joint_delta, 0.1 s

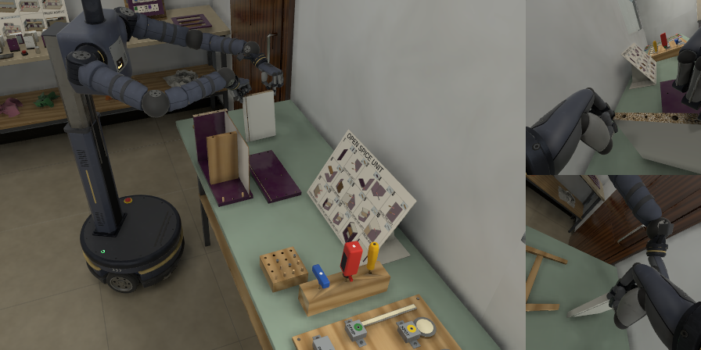R joints 79 26 -84 79 101 -46 -49, 614 16 1064, 26 14 -96, 2 99 15, 0, tips 21 44 80, 17 47 124, 6 43 74, -10 40 66, -22 38 59. L joints 65 27 -58 62 84 -38 -11, 744 94 1067, 19 -41 -89, -80 46 -38, 0, tips 21 -44 80, 17 -50 125, 6 -43 75, -10 -40 66, -22 -39 60. Torso joints 798. Base. Camera 889 -1740 2086, -8 78 -63, 99 11 1

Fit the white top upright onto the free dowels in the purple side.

R500494502489498506494500t500499499i494528503m500499501r500500500l500500500 L496499497511500498506500t500500500i504520491m500500500r500500500l499500500 B500500500
